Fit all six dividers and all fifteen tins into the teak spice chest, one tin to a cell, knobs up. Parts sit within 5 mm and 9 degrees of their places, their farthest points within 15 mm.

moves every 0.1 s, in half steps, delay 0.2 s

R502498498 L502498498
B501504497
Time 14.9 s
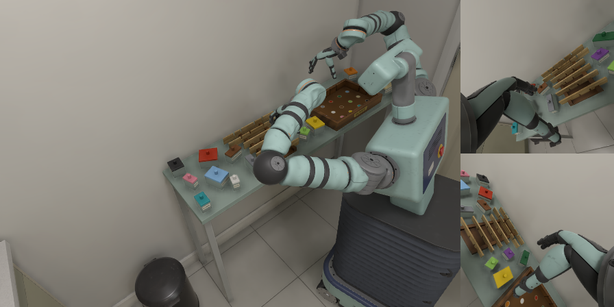C543 R571662527500600500422500563081t513490603i518589604m503590605e643636562 L530681475500600500578500437080t513510603i518411604m503410605e512651396

B502514490
B504527481
L493498491 B506539472
B508549465
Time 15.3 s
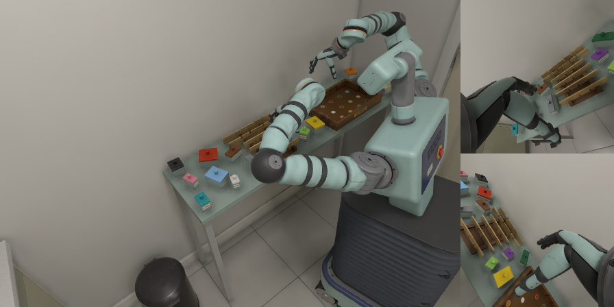C543 R571663526500600499424500565081t513490603i518589604m503590605e642636558 L528681475500600499576500435080t513510603i518411604m503410605e506651395

R495496493 B510556460
B511558458
B510557459
B509554461
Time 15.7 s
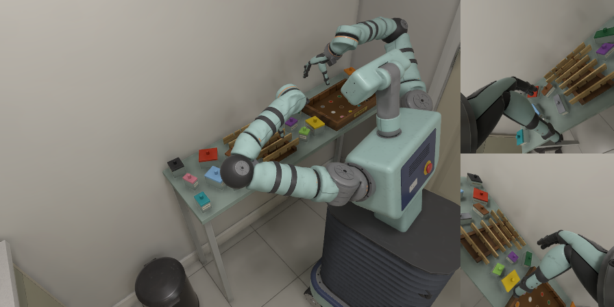C543 R561662516500600500432500574081t513490603i518589604m503590605e638636541 L512681471500600500568500426080t513510603i518411604m503410605e483651396

B508547466
B506536474
B504525482
B502512492
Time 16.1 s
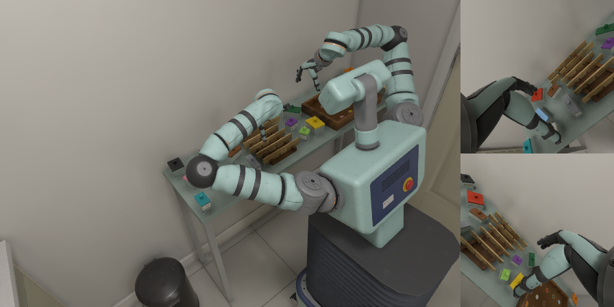C543 R553662510501600500440500580081t513490603i518589604m503590605e632636526 L499681470501600500560500420080t513510603i518411604m503410605e463651399

hold
hold
hold
hold
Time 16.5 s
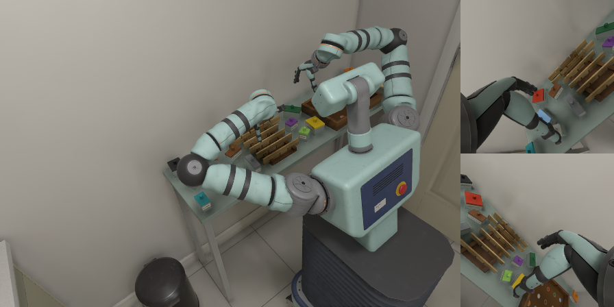C543 R553662510500600500442500581081t513490603i518589604m503590605e632636524 L499681470500600500558500419080t513510603i518411604m503410605e460651399

hold
hold
hold
hold
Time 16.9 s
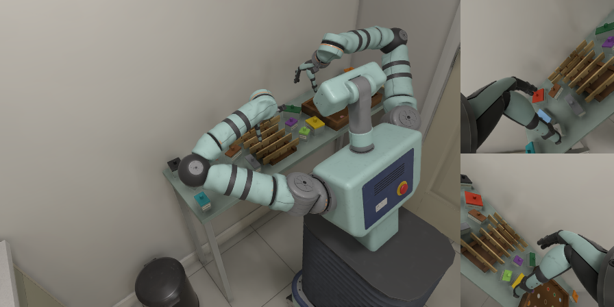C543 R552662510500600500442500581081t513490603i518589604m503590605e631636524 L498681470500600500559500419080t513510603i518411604m503410605e460651399

hold
R502500496498500500500
R501506492492500501500
R502510488486500502500e505510507
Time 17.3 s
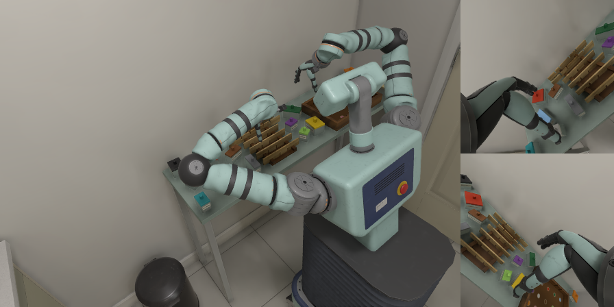C543 R553663510500600499442501581081t513490603i518589604m503590605e631636525 L499681470500600500558500419080t513510603i518411604m503410605e460651399

R502516482477498503500e509510505
R503520476469498504500e511518509
R504522470461500505500e513522512
R503520462453504506500e515522510
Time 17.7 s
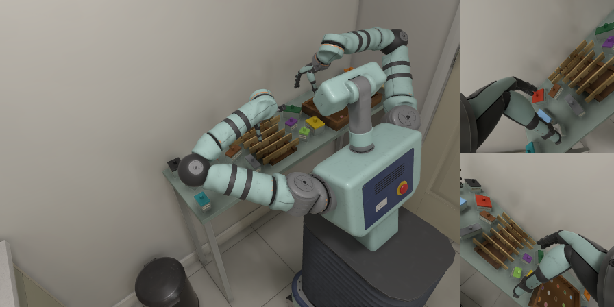C543 R553666506498598482441513579081t513490603i518589604m503590605e633639526 L499681470500600500558500419080t513510603i518411604m503410605e460651399

R504516454447506507500e519524510
R505512448439508506500e523530513
R503500442429512507500e525530511
R501486442420520508500e529536512
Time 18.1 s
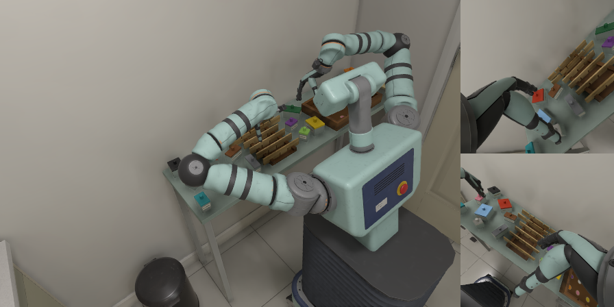C543 R553670495493583445443541571081t513490603i518589604m503590605e638644528 L499681470500600500558500419080t513510603i518411604m503410605e460651399

R499470447412526507500e531534508
R495454457403530504500e533536506
R494438471397536499500e538534503
R489428495392544494500e540536501
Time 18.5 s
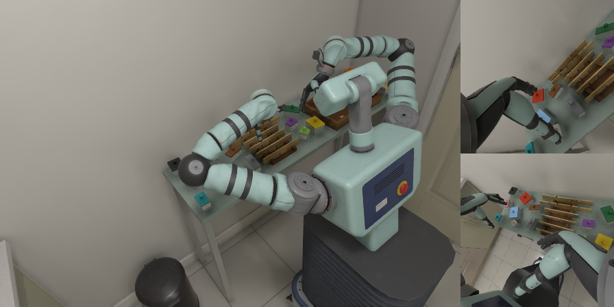C543 R552663482475532408451578540081t513490603i518589604m503590605e645651530 L499681470500600500558500419080t513510603i518411604m503410605e460651399

R483422522386548489500e539530497
R480424550383552487500
R480436580378554480500
R484456609374556476500
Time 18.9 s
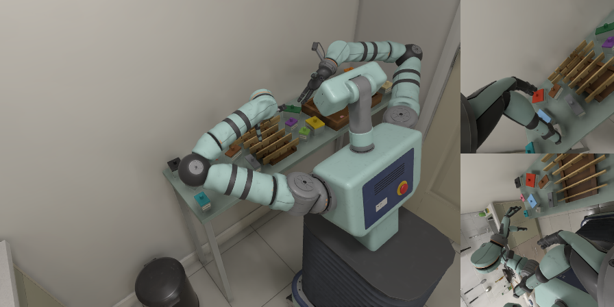C543 R547645487442460429462590480081t513490603i518589604m503590605e654657529 L499681470500600500558500419080t513510603i518411604m503410605e460651399

R487482629375556472500
R497514637373556470500
R509546638373556468500
R524574628377556466500
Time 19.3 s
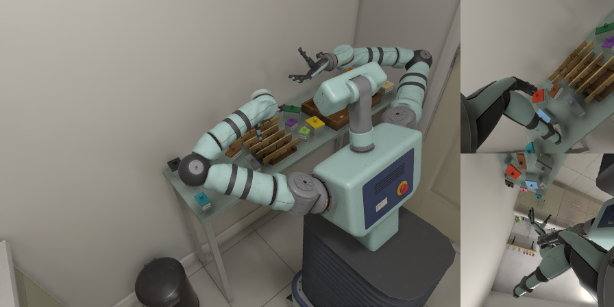C543 R543640517417446512457549424081t513490603i518589604m503590605e662662526 L499681470500600500558500419080t513510603i518411604m503410605e460651399

R536596611381554467500
R547614589385552467500e527502479
R559624562389550466500e525502479
R564626534398548465500
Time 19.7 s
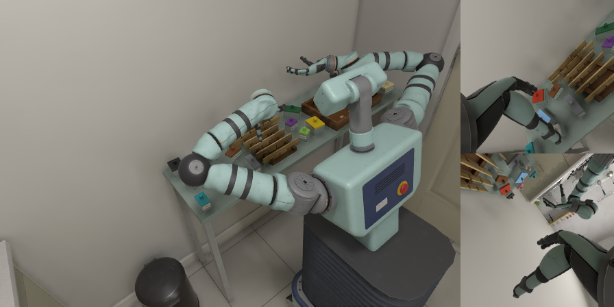C543 R551663545428509569430491429081t513490603i518589604m503590605e670663521 L499681470500600500558500419080t513510603i518411604m503410605e460651399

R567616511406546466500
R568604491411542468500
R568592476421538470500
R563576466431534473500
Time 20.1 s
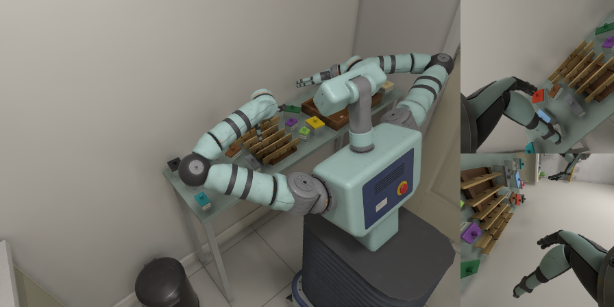C543 R566692549463574557407475472081t513490603i518589604m503590605e675661515 L499681470500600500558500419080t513510603i518411604m503410605e460651399

R553560460439528476500
R548546460446524477500
R539534463456520480500
R532522468466516484500
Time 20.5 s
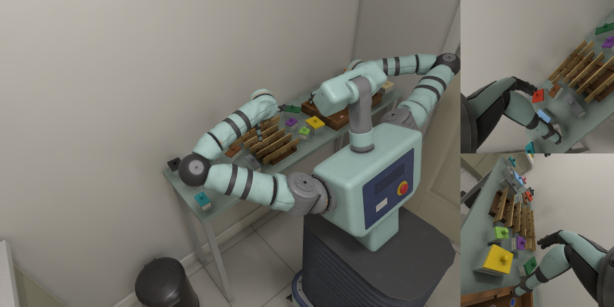C543 R580708540489597520401488504081t513490603i518589604m503590605e678659512 L499681470500600500558500419080t513510603i518411604m503410605e460651399

R523514475475510489500
R514508484485506492500
R505502491
hold
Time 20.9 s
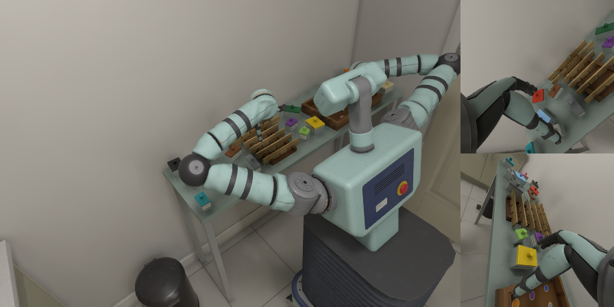C543 R586713534499600501401499515081t513490603i518589604m503590605e679659511 L499681470500600500558500419080t513510603i518411604m503410605e460651399

R500496498500500500500
hold
hold
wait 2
R501494496
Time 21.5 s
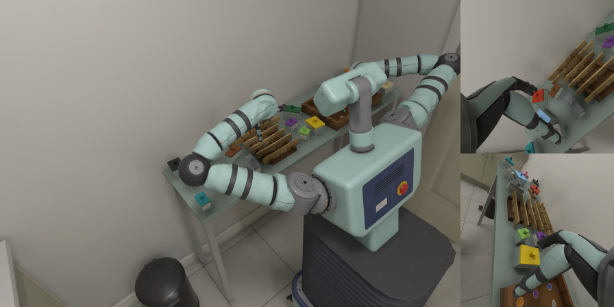C543 R586713534500600500401500515081t513490603i518589604m503590605e679659511 L499681470500600500558500419080t513510603i518411604m503410605e460651399

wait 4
Li501500500
Lm501500500
Li502500500m502500500
hold
hold
hold
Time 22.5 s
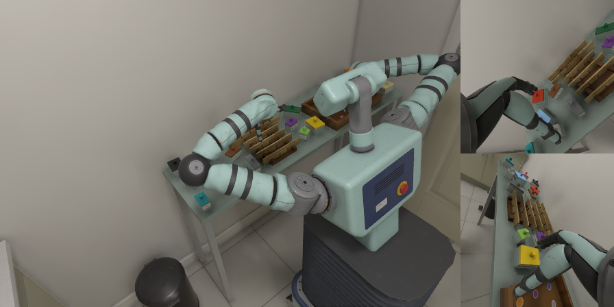C543 R586712533500600500401500515081t513490603i518589604m504590605e679659511 L499681470500600500558500419080t513510603i520411604m505410605e460651399

hold
hold
hold
Ri501500500
Rm501500500
Ri502500500m502500500
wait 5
L502506516t500495501i500508501m500506500
L505516537500500502500t500489501i500514501m500511500
L509528560498500504500t500488501i500514501m500512500
L510540576498500504500t500488500i500511500m500512500
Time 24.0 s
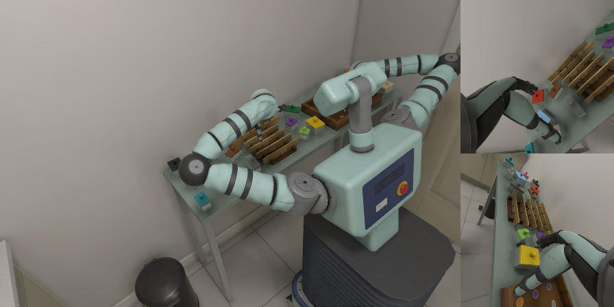C543 R586712533500600500401500515081t513490603i520589604m505590605e679659511 L499682473500600500558500419080t513508604i520416605m505414605e460652404

L512546582499500504500t500489500i500511500m500512500
L513548584499500504500t500488500i500511500m500512500
L513550584499500504500t500488500i500511500m500512500
L511552584499500504500t500489500i500505500m500510500
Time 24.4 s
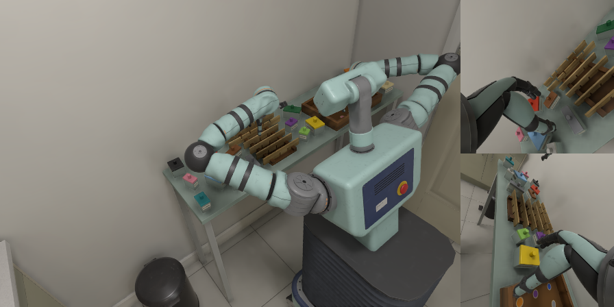C543 R586712534500600500401500515081t513490603i520589604m505590605e679659511 L501692490497600497559499419050t513493605i520432606m505429605e463657423

L511550584499500504500t500497500i500505500m500505500e529556576
L511550584499502504500t500497500m500504500
L511552584501502504500i500503499
L511550584501500504500t501489498i500506499m500506499
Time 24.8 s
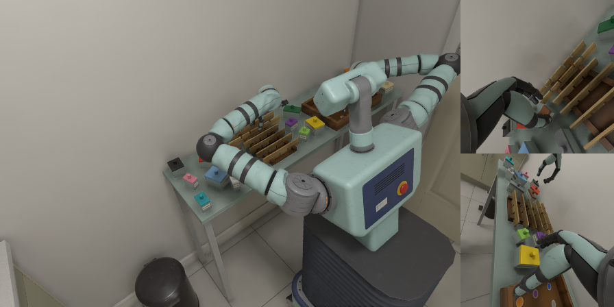C543 R586712533500600500401500515081t513490603i520589604m505590605e679659511 L504704510495600494559499419030t513483605i520440606m505440605e470668440

R501496496 L511550584499500504500t500498500i500501500m500501500
L512550582499500504500i500498500m500499500
L510546578501500504500
L509542570501500504500i500498500
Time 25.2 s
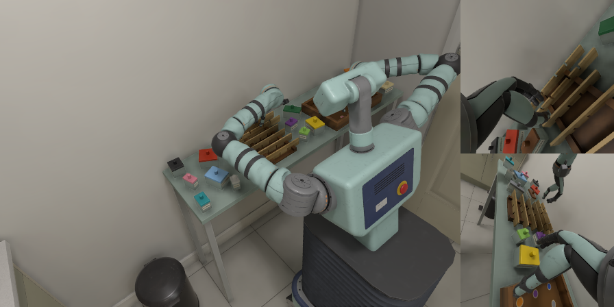C543 R586712533500600500401500515081t513490603i520589604m505590605e679659510 L506716529492599492558498419021t513478604i520444605m505443605e481677454

L507538557
L505534543502502502500
L501522522
L499510504
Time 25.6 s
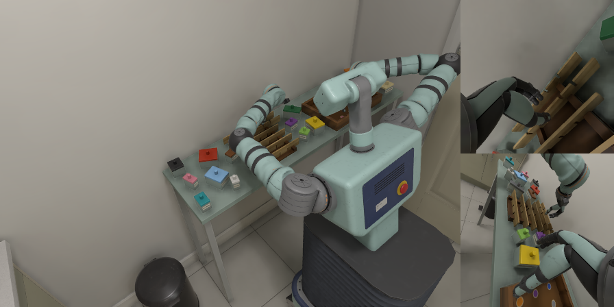C543 R586712533500600500401500515081t513490603i520589604m505590605e679659510 L508725544489599491558499419026t513480605i520441605m505441605e493683462

L498502498
hold
hold
hold
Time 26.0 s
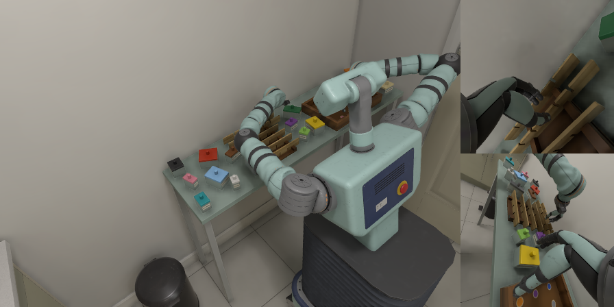C543 R586712533500600500401500515081t513490603i520589604m505590605e679659510 L508728546489599492558500418026t513480605i520441605m505441605e494685462

L501496496
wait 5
L499494494
hold
hold
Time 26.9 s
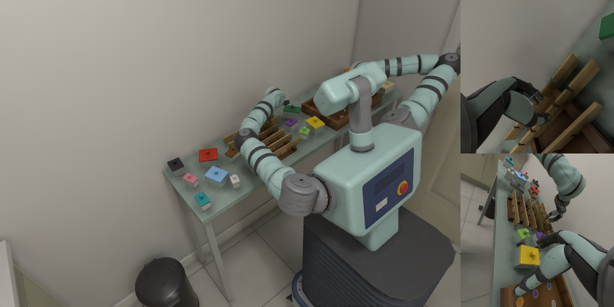C543 R586712533500600500401500515081t513490603i520589604m505590605e679659510 L508728546489599492558500418026t513480605i520441605m505441605e494684462

Rt500501500i500497501m500499500 L501506496t500498500m500501500
Rt500506501i500491501m500493500 L503514494t500494500i500504500m500505500
Rt500511501i500486501m500488500 L503518494
Rt500515501i500488500m500488500 L501518496t500495500i500505500m500505500
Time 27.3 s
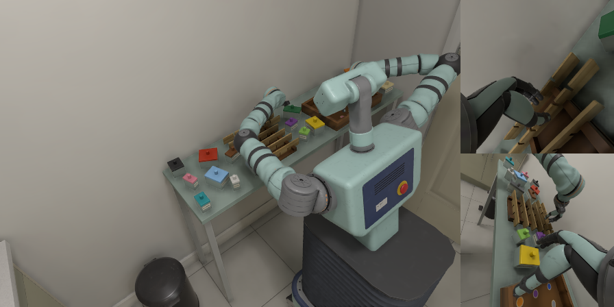C543 R586712533500600500401500515081t513492604i520585605m505588605e679659510 L508730546489599492558500418023t513478605i520442605m505443605e493685462

Rt500513500i500490500m500488500 L501518496t500495500i500505500m500505500
Rt500512500i500489500m500488500 L502514496t500495500i500505500m500505500
Rt500512500i500489500m500488500 L502506496t500495500i500505500m500505500
Rt500513500i500489500m500488500 L501500496t500495500i500505500m500505500
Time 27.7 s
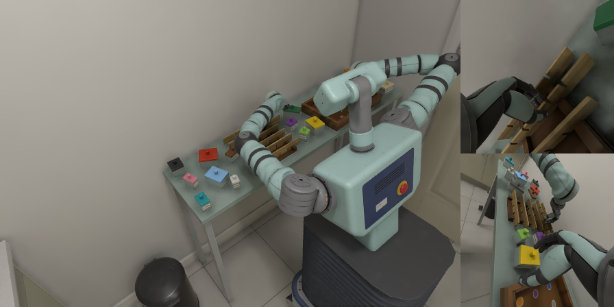C543 R586712533500600500401500515051t513507605i520570606m505572605e679659510 L508734546489599492558500419010t513472605i520448605m505449605e494688462

Rt500509500i500495500m500495500 Lt500495500i500505500m500505500
Rt500503500i500496500m500495500 Lt500495500i500505500m500505500
Rt500499500m500499500 Lt500500499i500506500m500500499
Rt500503499i500496499m500497499 Lt500495498i499502499m500503498
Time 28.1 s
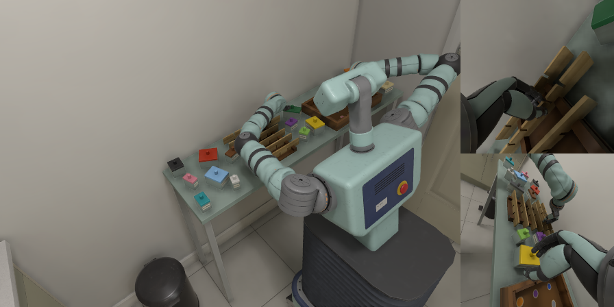C543 R586712533500600500401500515030t513519605i520561606m505562605e679659510 L508735546489599492558500418002t513468605i520453606m505453606e494688462

Rt500502500i500499500m500498500 Lt500490496i499503497m500505497
Rt500503500i500498500m500498500 Lt501486495i498504497m499506497
Rt500506499i500497500m500497500 L501494496
Rt499500500i500501500m500499500 L501488496t501488496
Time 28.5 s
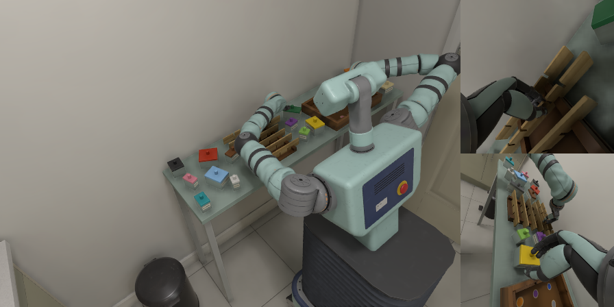C543 R586712533500600500401500515026t513520604i520558605m505559605e679659510 L508735546489599492558500418001t513467604i520453605m506454605e494688462

Rt500499500 L499472496i499505498
Ri500502500 L499456496
Rt500498500 L501440496
L503430492500504500500
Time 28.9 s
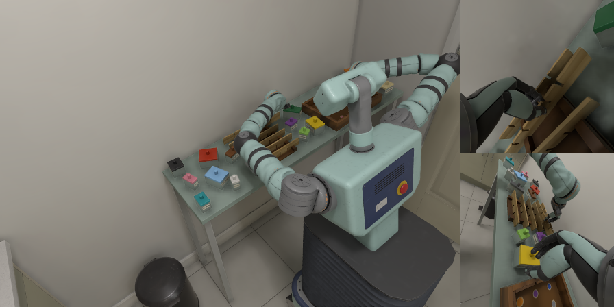C543 R586712533500600500401500515025t513521604i520559605m505558605e679659510 L508730545489599492558500418001t513467604i520453605m505453605e493686462

L512428483500516502500
L522436473500530502500
L524458469500536502500
L524480469498536500500
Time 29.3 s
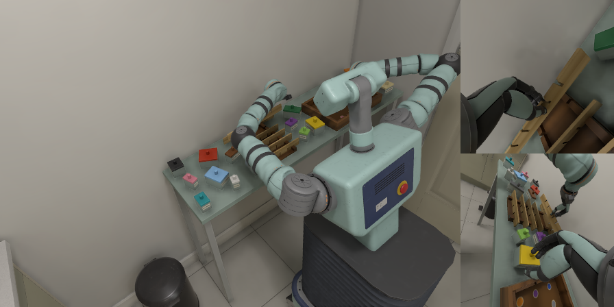C543 R586712533500600500401500515026t513520604i520558605m505558605e679659510 L511715543487599494547501412001t513467604i520453605m505454605e490679460

L524490469498536500500
L526492467500538502500e474504483
L528494467500538502500
L526494467498538502500
